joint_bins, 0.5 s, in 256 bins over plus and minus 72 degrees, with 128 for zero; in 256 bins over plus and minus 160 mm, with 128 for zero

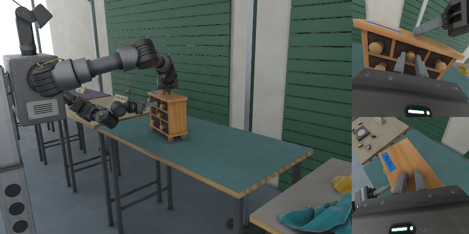R joints 105 20 -121 74 -14 21 -80, 718 -36 257, 33 70 -63, 91 -42 1, 22. L joints 44 2 -83 91 74 -44 -168, 642 -20 198, 100 -10 0, -10 -99 8, 25. Torso joints 784. Base. Camera -131 -1437 574, 52 81 -27, 83 -55 -3

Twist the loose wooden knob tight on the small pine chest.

128 128 128 128 128 128 128 50 118 125 144 130 118 137 194 82 127 128 128 128
